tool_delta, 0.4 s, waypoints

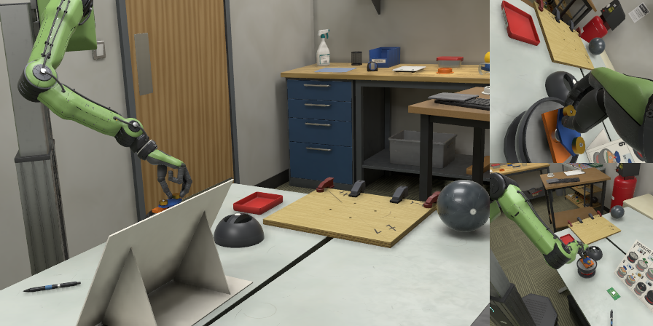R -231 562 1831, 10 97 -23, 99 -7 13, 18, tips 16 31 124, 24 63 125, 7 64 125, -10 43 56. Base. Camera 1446, -1 25 97, 100 5 0

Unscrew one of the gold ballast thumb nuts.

R498503501507511532508t501495500i500505500m500504500r500500500 B500500500
